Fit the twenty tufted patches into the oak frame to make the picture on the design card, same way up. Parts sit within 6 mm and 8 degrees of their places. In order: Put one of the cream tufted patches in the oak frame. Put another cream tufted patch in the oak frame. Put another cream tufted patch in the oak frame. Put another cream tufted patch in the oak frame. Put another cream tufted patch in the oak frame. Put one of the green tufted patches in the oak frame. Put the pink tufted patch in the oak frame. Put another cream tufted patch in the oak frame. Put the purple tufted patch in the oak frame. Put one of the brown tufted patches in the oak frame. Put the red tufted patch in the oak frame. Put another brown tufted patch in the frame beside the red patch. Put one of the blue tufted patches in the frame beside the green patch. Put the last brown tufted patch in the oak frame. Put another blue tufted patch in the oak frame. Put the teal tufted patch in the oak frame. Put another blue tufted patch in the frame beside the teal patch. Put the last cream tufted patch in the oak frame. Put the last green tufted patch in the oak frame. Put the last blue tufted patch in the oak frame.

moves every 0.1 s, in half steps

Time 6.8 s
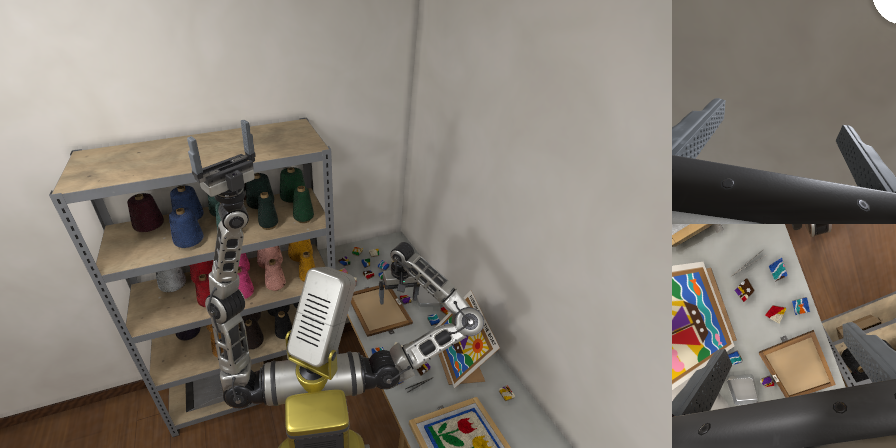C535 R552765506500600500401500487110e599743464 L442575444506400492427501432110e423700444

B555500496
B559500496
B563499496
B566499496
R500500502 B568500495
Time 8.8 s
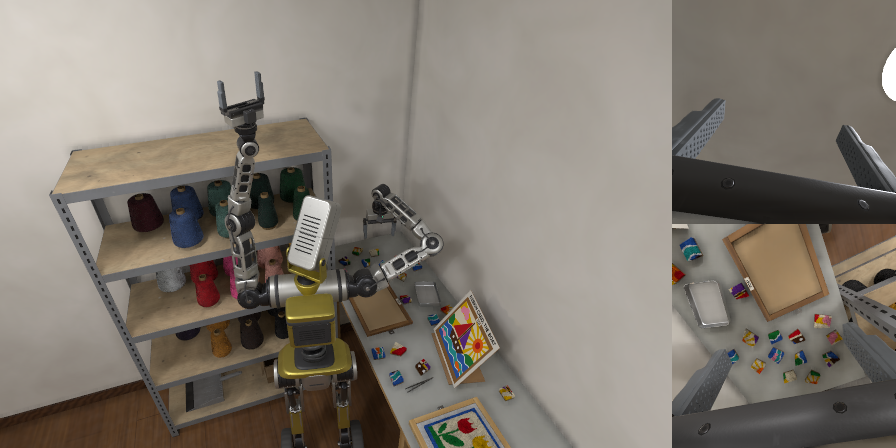C535 R541765602500600500401500486110e589743559 L432576540506400492427501431110e412700539

B501500530
hold
hold
hold
hold
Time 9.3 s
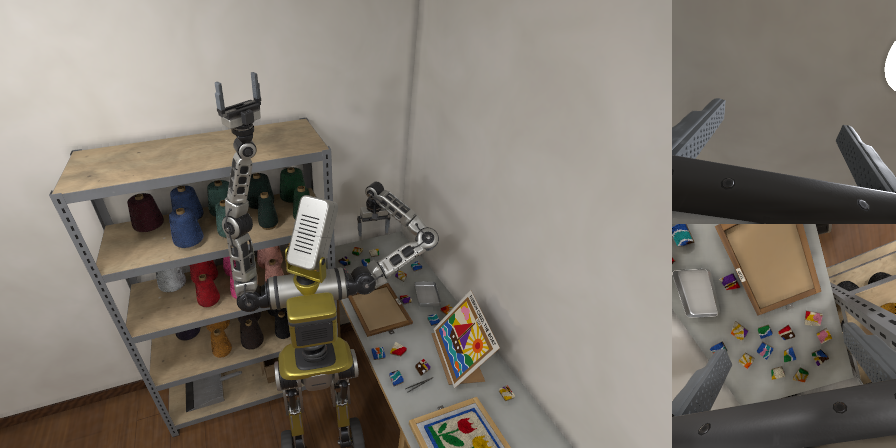C535 R537765606500600500402500481110e586743566 L431575538506400493431501428110e411700536

hold
hold
R500502502500502502500
R501510506499506504500
R504518511497512507500
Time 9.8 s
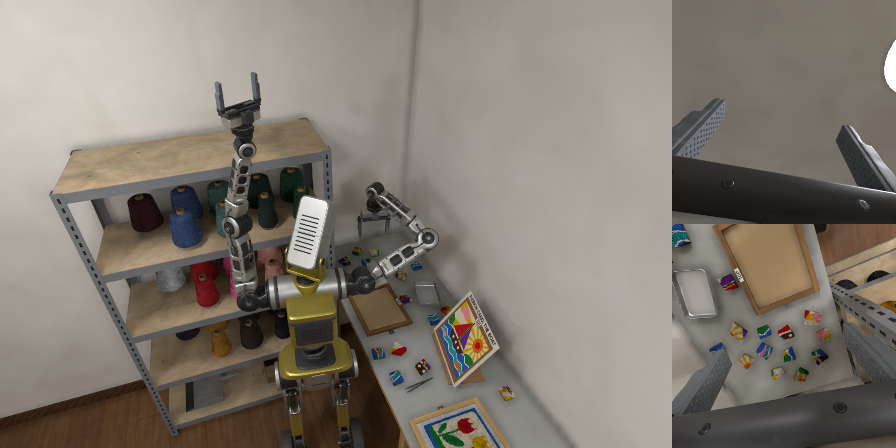C535 R537766607499600500401499483110e587744566 L431576538506400492431501428110e411700536

R505526517498518509500e509528506
R508536523496524511500e512538508
R511544526495530515500e515546503
R515552526493536518500e518554499
R523562526491544516500e519558492
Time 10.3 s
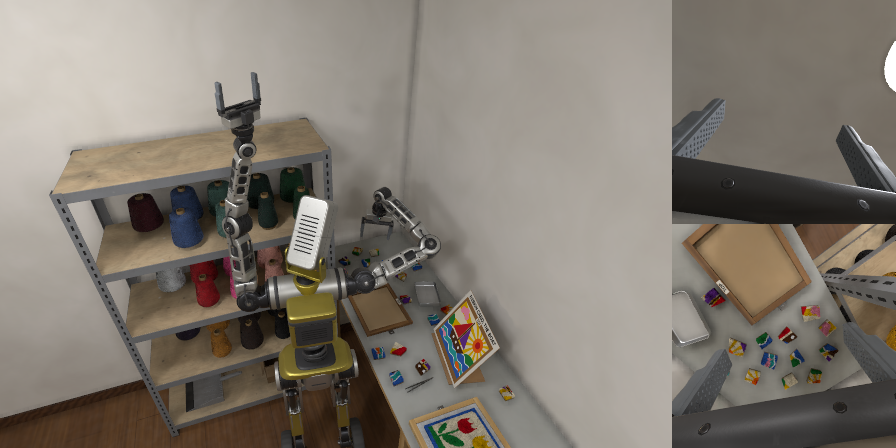C535 R540776613486599497401486509110e590755567 L431576538506400492431501428110e411700536

R531568525491552516500e519560482
R537574522488556514500e519562472
R546580516486562513500
R557584510486566511500
R567586502485570507500
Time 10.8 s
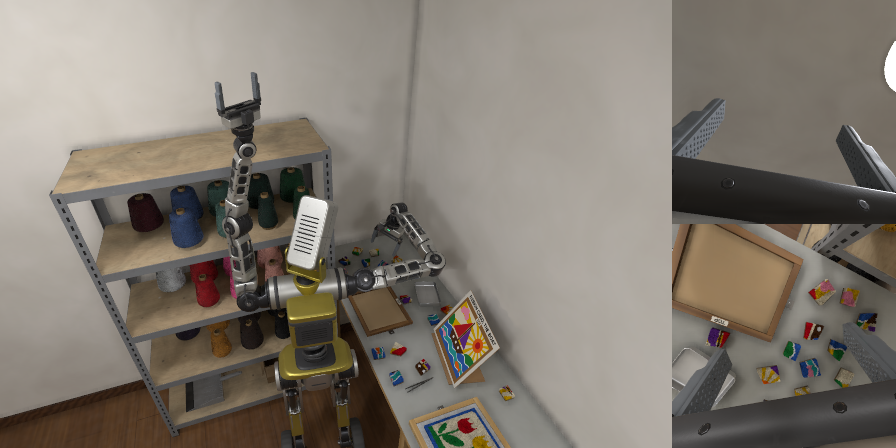C535 R551798618471596498425479562110e595772558 L431576538506400493431501428110e411700536

R577586490484572503500e515540436
R585582478484572499500e511526427
R595578466482574493500e506514422
R597568455484572489500e504506422
R598556447485566486500e498496425
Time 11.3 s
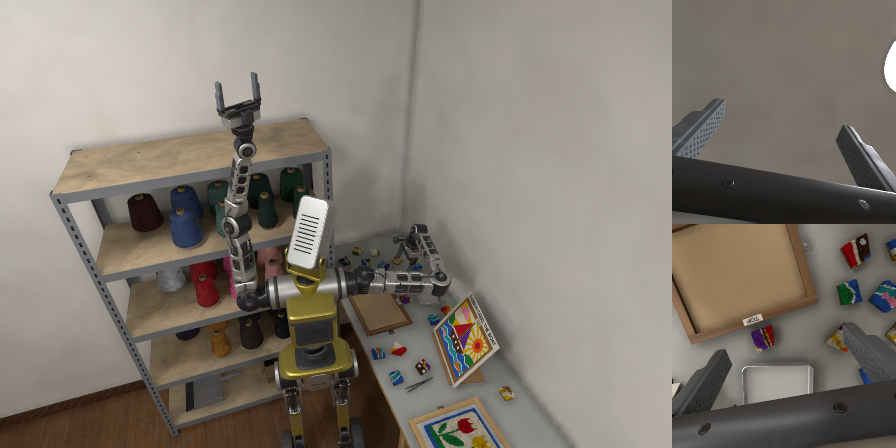C535 R576820611473596503484493598110e597778538 L431575538506400493431501428110e411700536

R597546443487562484500e495488432
R593534440488558482500e492480436
R584522440490550481500e492476445
R575514443492542481500e491474453
R566506449493536483500e489476463
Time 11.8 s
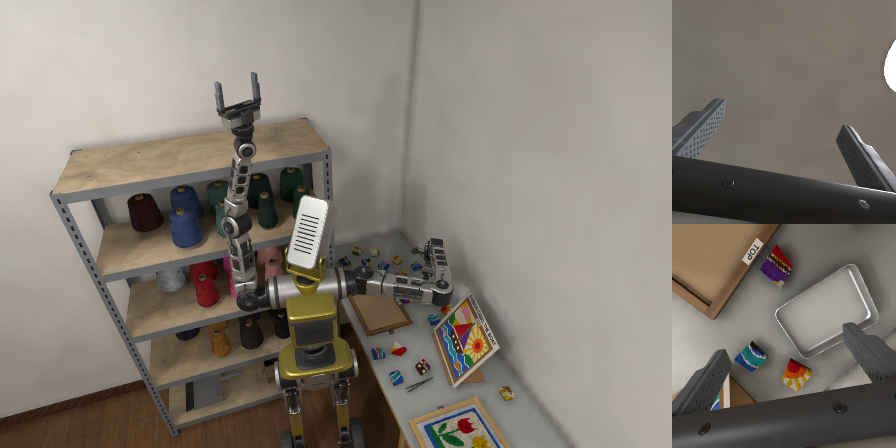C535 R600828594491600502535501594110e595773522 L431576538506400492431501428110e410700537

R551500458495528487500e491478471
R537500469496520489500e492482479
R523500481497512493500
R511500492
hold
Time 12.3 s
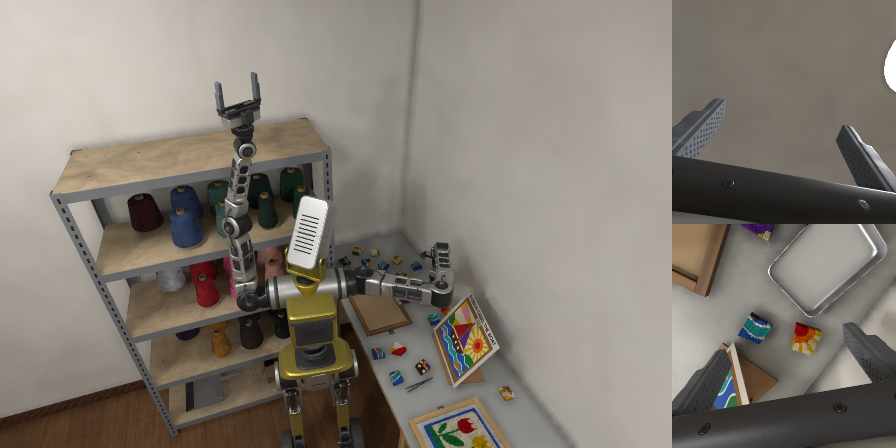C535 R609828587500600500551500586110e594769517 L431576538506400493431501428110e411700536

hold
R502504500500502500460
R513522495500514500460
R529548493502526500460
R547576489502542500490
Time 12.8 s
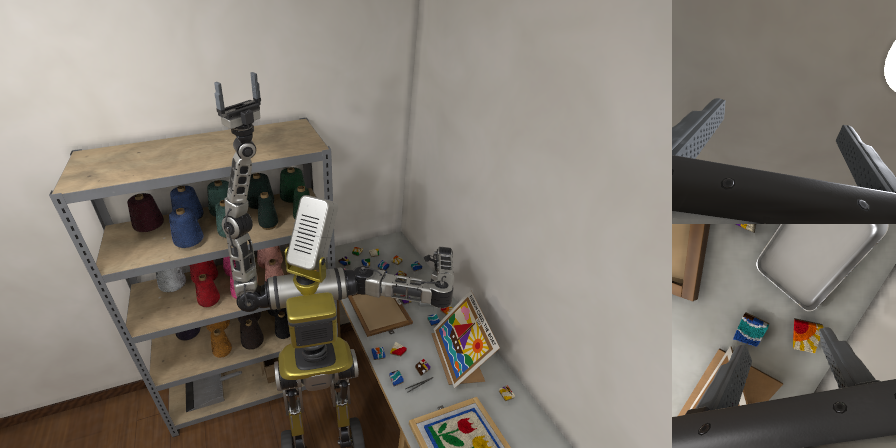C535 R614836586500600501563500578067e594769517 L431576538506400493431501428110e411700536

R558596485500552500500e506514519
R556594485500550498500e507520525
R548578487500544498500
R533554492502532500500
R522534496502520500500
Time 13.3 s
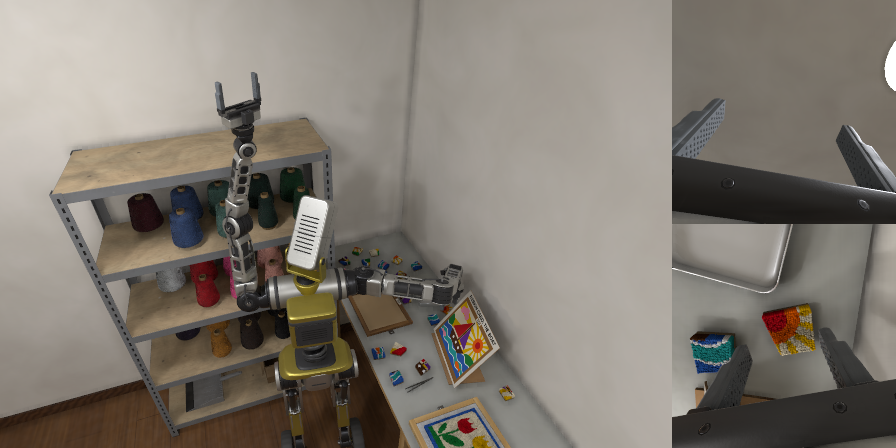C535 R626857582500600500588500547067e595773523 L431576538506400493431501428110e411700536

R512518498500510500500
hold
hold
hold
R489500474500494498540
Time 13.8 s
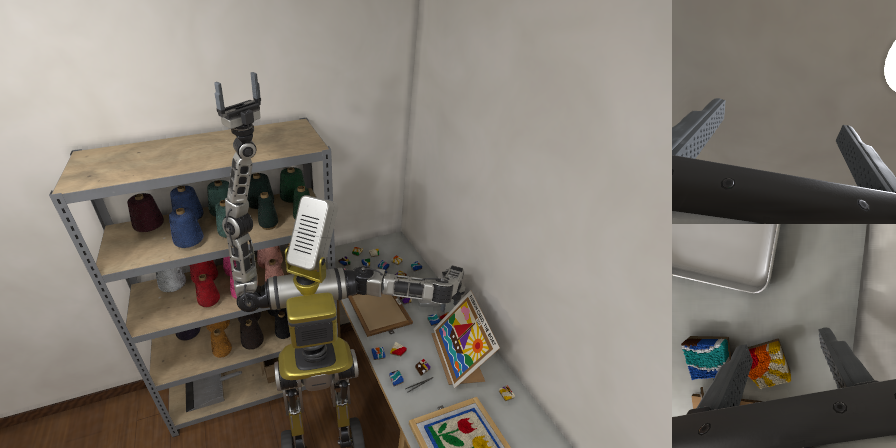C535 R627858582500600500589500546067e596774524 L431576538506400493431501428110e411700536

R481500453500488500500
R486498466500490500500
R494500489
hold
hold
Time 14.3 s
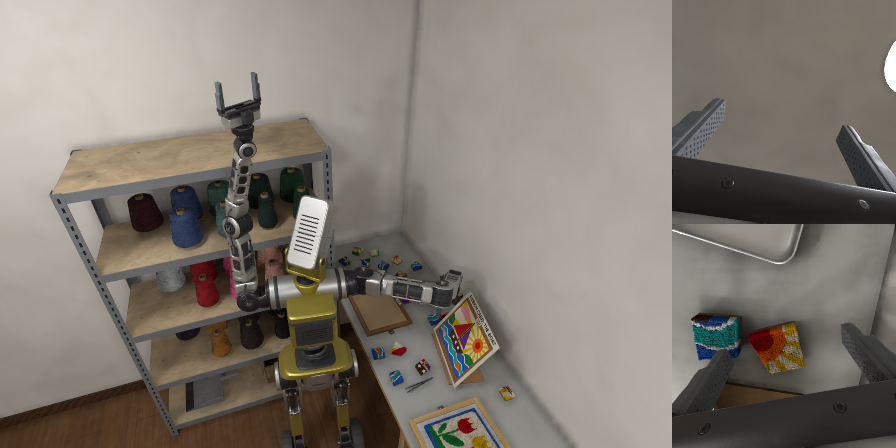C535 R625858576500600500586500551107e594772518 L431576538506400493431501428110e411700536

hold
hold
hold
R509502496e500510498
R519504492
R521508490500498500500
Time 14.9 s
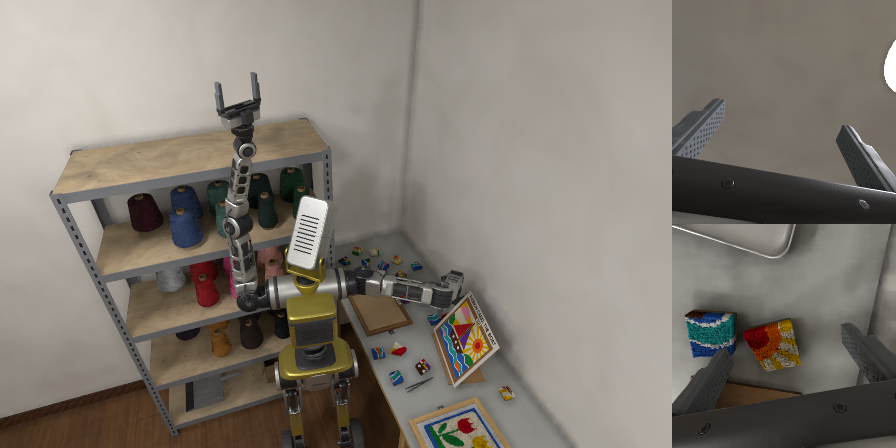C535 R627859575500600500586500550107e594773518 L430576538506400493431501428110e411700536

R517510493500498500496
R509516496
R502518500
R500516500
R500510500
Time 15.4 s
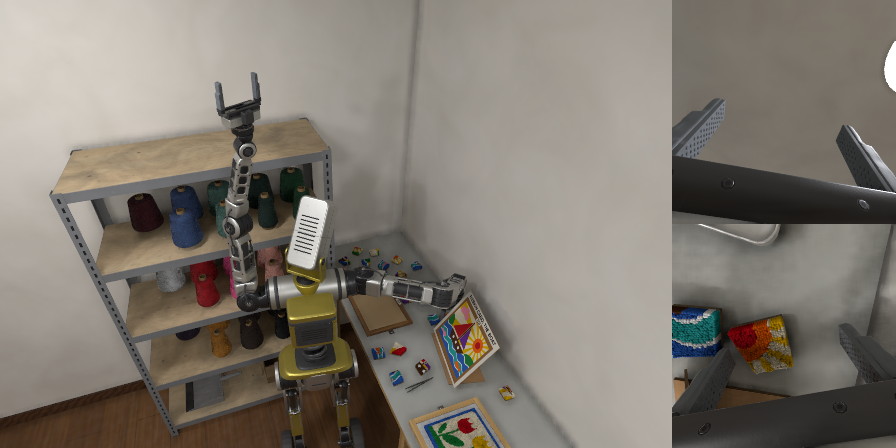C535 R629863573500600500586500551103e595774520 L431576538506400493431501428110e411700536

R500506500
R500502500
hold
R500500500500500500460
R500500500500500500460
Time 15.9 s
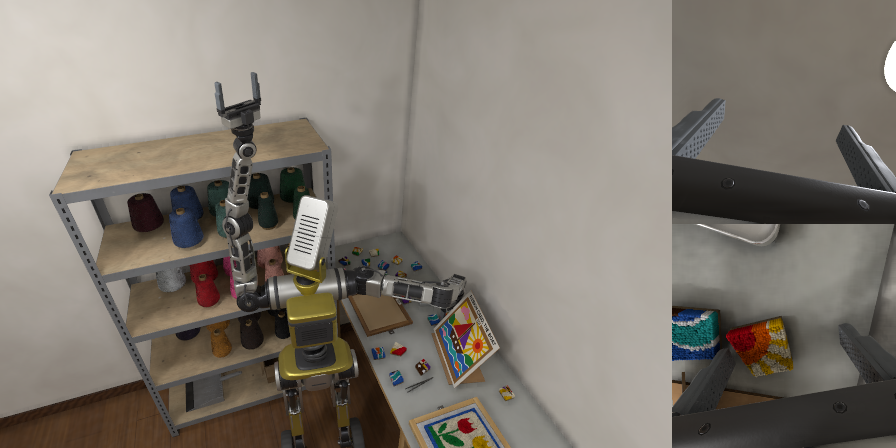C535 R629864574500600500586500551103e595775520 L431576538506400493431501428110e411700536

R500500500500500500460
R500500500500500500472
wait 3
R500500500500500500495
hold
hold
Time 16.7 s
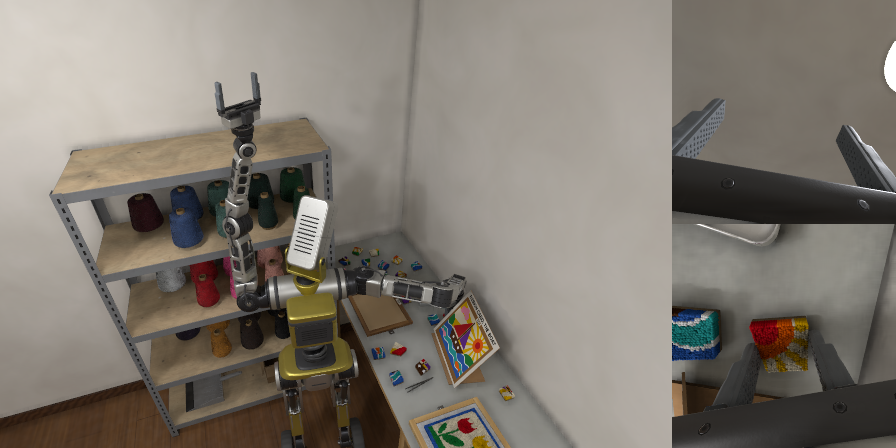C535 R629864574500600500586500551048e595775520 L431576538506400493431501428110e411700536

R500470500
R498444500
R486444499500502500500e491486473
R469454498500504500500
R439462499500508502500
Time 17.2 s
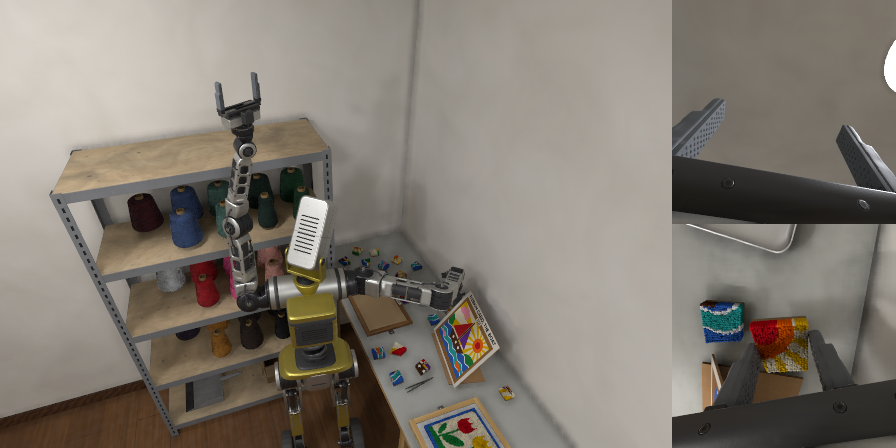C535 R624851573501600500587499549048e593771514 L431576538506400492431501428110e411700536

R414468498500510502500e485482462
R400480498500510500500e483486464
R394494497500510500500e487488474
R394502497500510502500e491490483
R394502497500510502500e494494489
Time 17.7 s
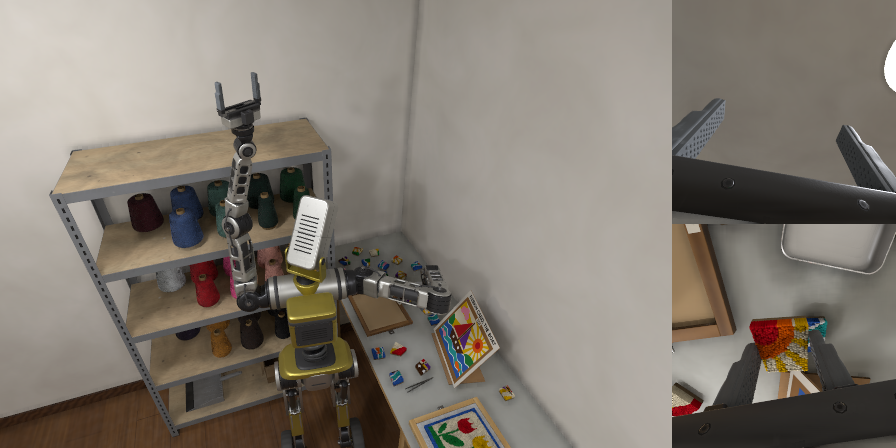C535 R596848573501600501591499540048e589767506 L431576538506400492431501428110e411700536

R394500497498510502500e497498496
R396502497498510502500e503500506
R410514498500510500500e507504515
R429524499500508500500e512508522
R453526499500506502500
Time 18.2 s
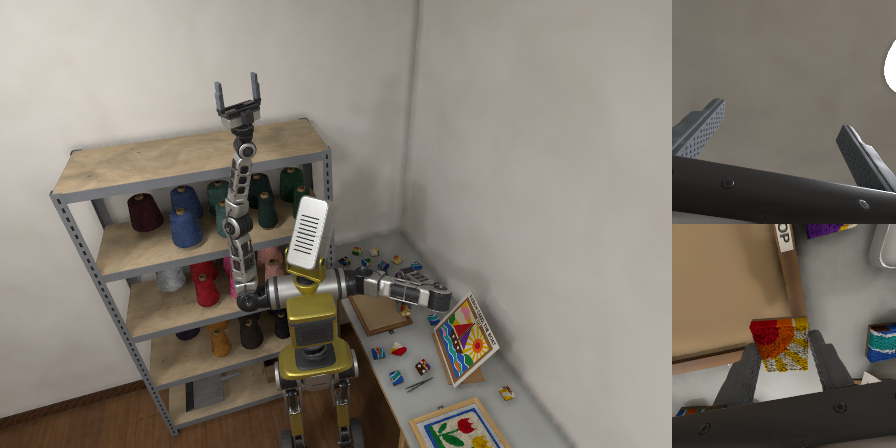C535 R571851572501600500595499533048e590767508 L431576538506400493431501428110e411700536

R473522499
R488514500
hold
hold
hold
R501506504500482500500
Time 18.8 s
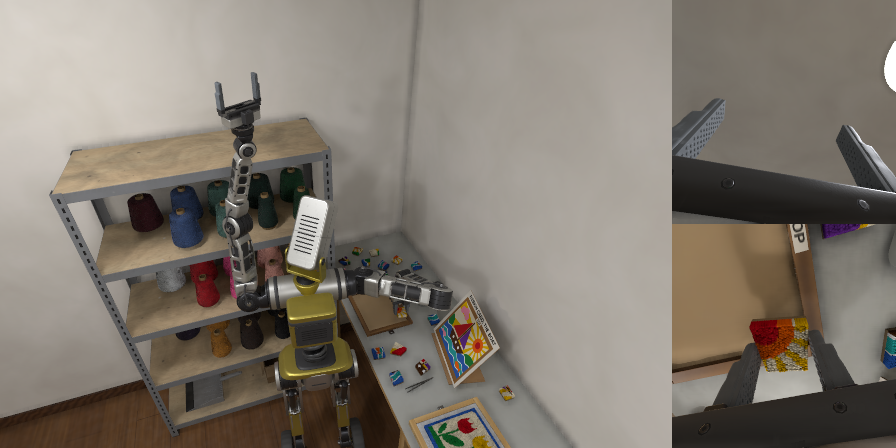C535 R569854572500600500595500532048e591768511 L431576538506400493431501428110e411700536

R501514506500464500500
R501518504500474500500
R500518502
R500516500
R500514500
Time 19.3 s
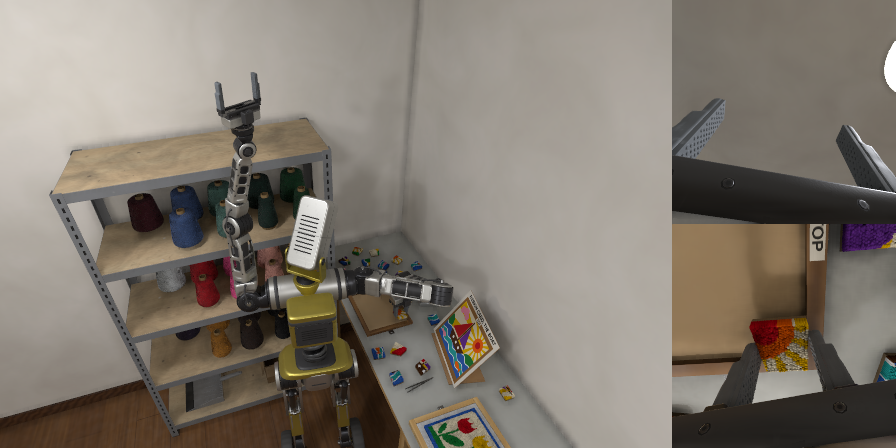C535 R569858573500600500588500547048e593768515 L431576538506400493431501428110e411700536

R502516500
R506518497e503508504
R504512497
R502506500
R502504500
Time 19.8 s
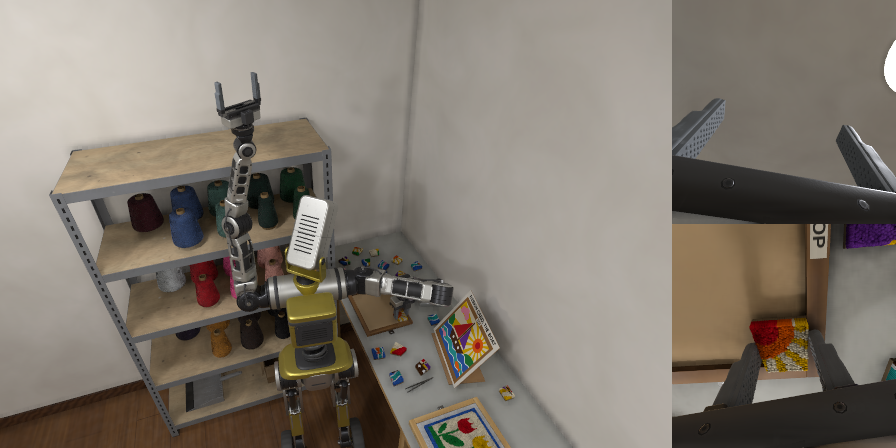C535 R570862573500600501588500547048e593769516 L430576538506400493431501428110e411700536

hold
hold
R500500500
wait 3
R500500500500500500514
R500500500500500500509
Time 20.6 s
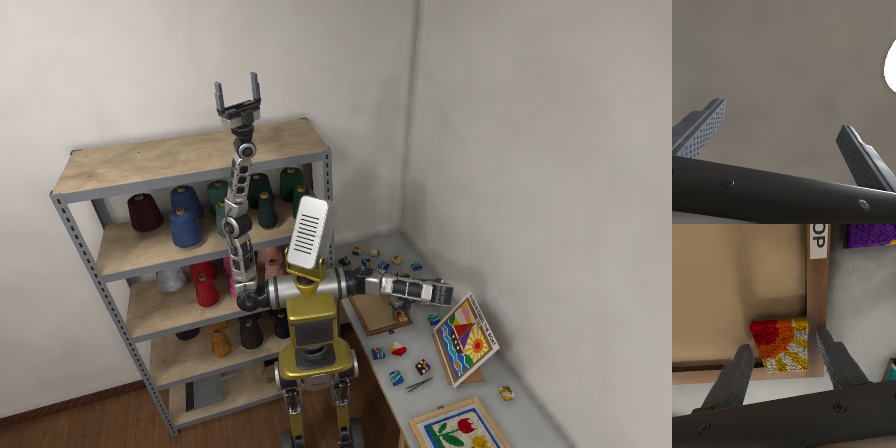C535 R570862573500600500588500547061e593769516 L431576538506400493431501428110e411700536

hold
hold
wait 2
R502478500
R502456502500500500508
R501452514500508500500
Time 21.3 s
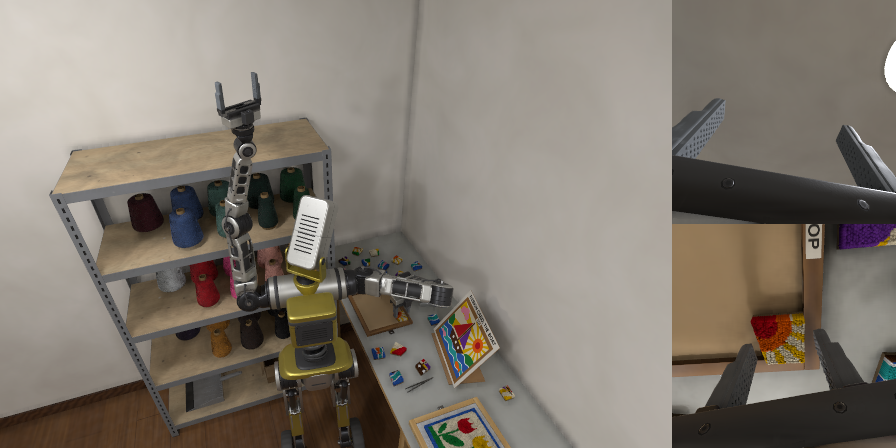C535 R570857573500600501588500547065e592767513 L431576538506400492431501428110e411700536

R500456535502516502500
R503464571505524503500e515522536
R506474599507532503500e523530569
R507486613506536501500e523524591
R507496617506536501500e519518600
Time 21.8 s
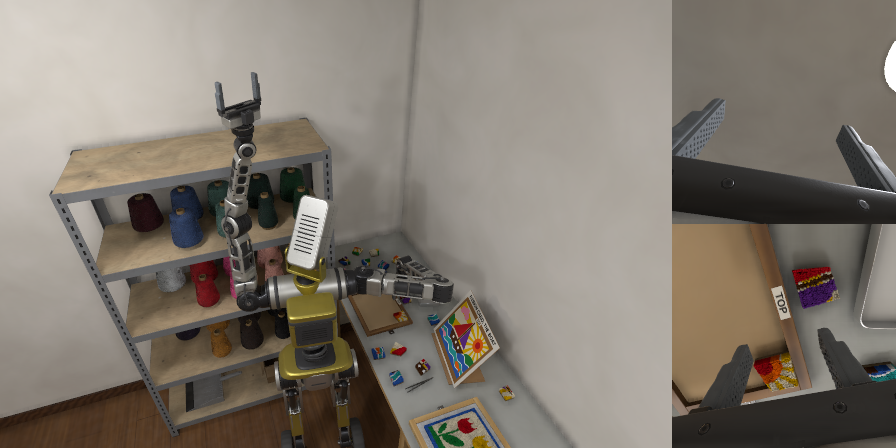C535 R571848594499600505597500524065e596772526 L431576538506400493431501428110e410700537

R508498619508534501500
R507498617508534501500
R507500617508536501500
R507500617508536499500
R510500618508534499500
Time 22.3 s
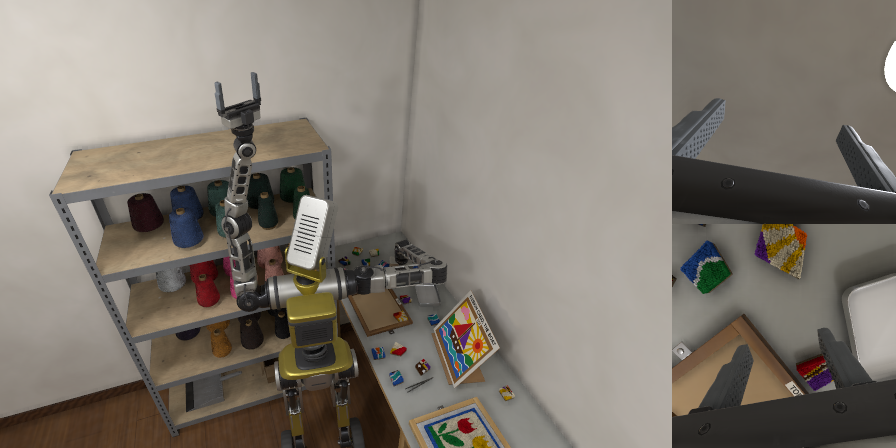C535 R573848626501599511599500490065e596774555 L431575538506400493431501428110e410700537

R510500618508534499500
R509502616507536497500
R511504614507536497500
R511518612507534497500e445506596
R510530608507534497500
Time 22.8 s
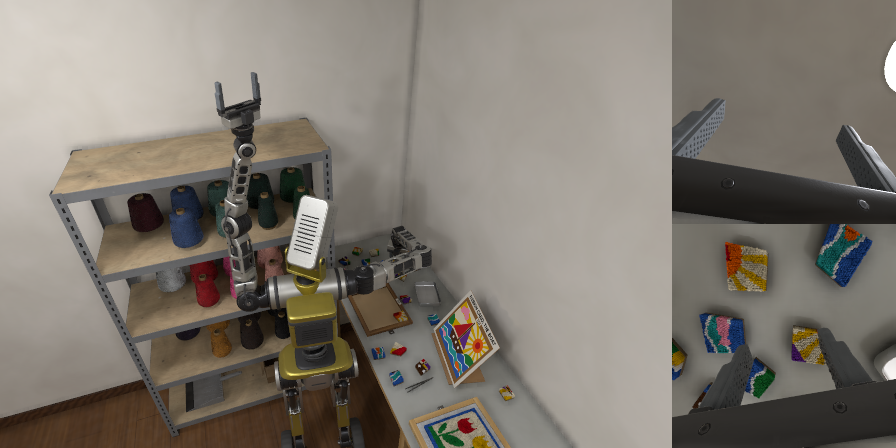C535 R576850659507599516590500457065e585776582 L431576538506400493431501428110e410700537

R512534595507530495500
R510538577505526495500
R508534551505518495500
R505526528504512497500
R506516509
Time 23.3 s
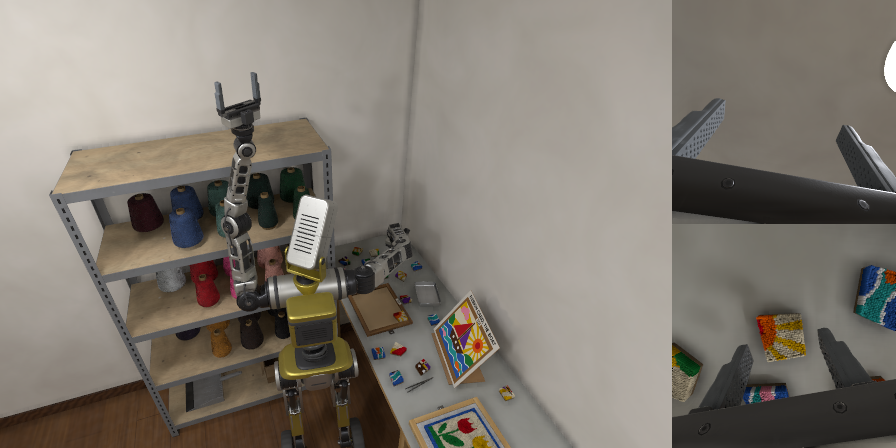C535 R577858677513598517579500438065e568782599 L430576538506400493431501428110e410700537

hold
hold
R502500500
R502502502500500498495
R500514502500498498500
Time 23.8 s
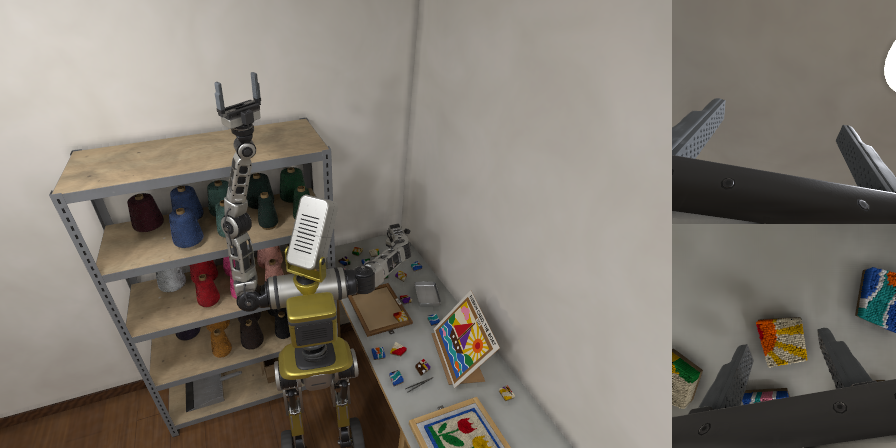C535 R578859677514597518578500438060e567783599 L431576538506400492431501428110e410700537

R498526500
R498522500502498500500
R498514500
R502508500
hold
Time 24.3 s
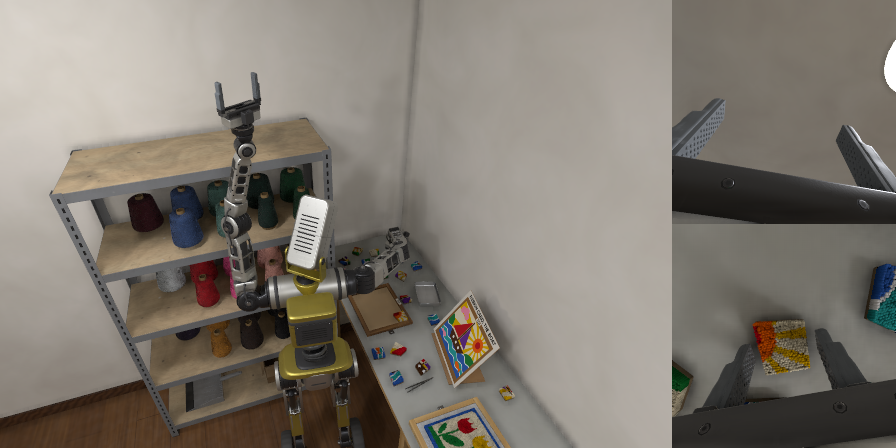C535 R578864677514597518579500439060e566786600 L431576538506400493431501428110e410700537

hold
R500498500500500500482
hold
R500500500
hold
hold
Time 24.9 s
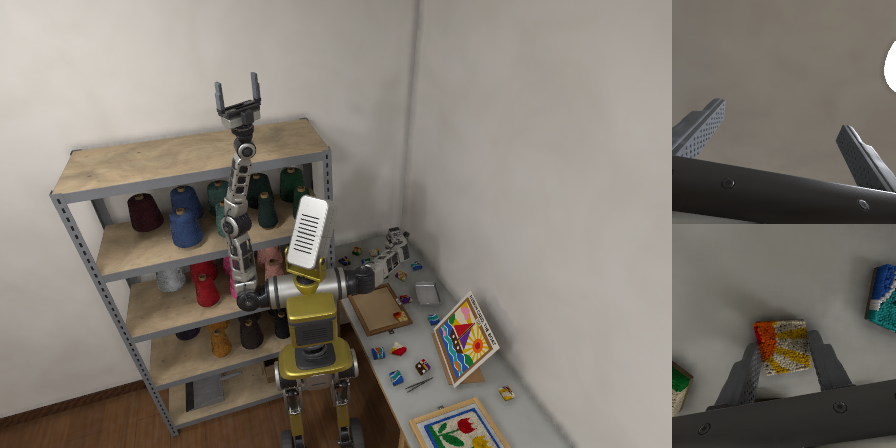C535 R578864678514597518579500439045e566786600 L431576538506400493431501428110e410700537

R500500500500500500495
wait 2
R500472500
R500444498500498500500
R497442486500484500500
R495456471498466500500
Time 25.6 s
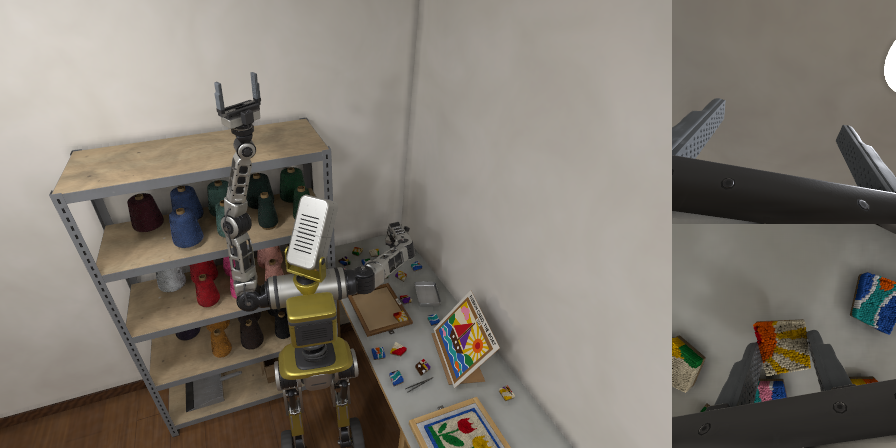C535 R577854675513597520584499446045e571780597 L430576538506400492431501428110e410700537

R492464447498446500500
R488466425498432502500
R487478409500426502500
R483494399498422500500
R483502395498422500500
